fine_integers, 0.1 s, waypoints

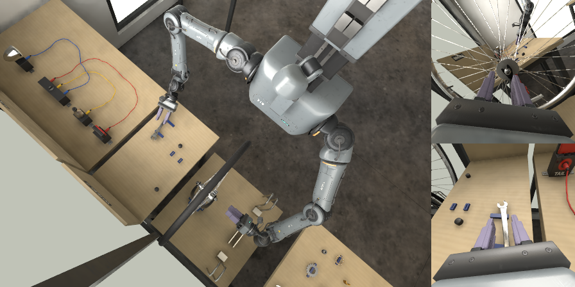R 347 -447 72, 80 20 -57, 25 -97 0, 36. L 472 155 124, 1 -100 0, -66 -1 -75, 36. Base. Camera 649 12 1458, -28 -10 -95, -66 75 11
34700,-44678,7228,-26700,-3350,-13931,3625,47189,15495,12442,6942,-17962,18069,3622,0,0,0

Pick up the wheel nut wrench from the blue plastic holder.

36058,-44299,3710,-26619,-3300,-13761,3625,47242,15504,12476,6985,-17916,18029,3622,1,-30,-5
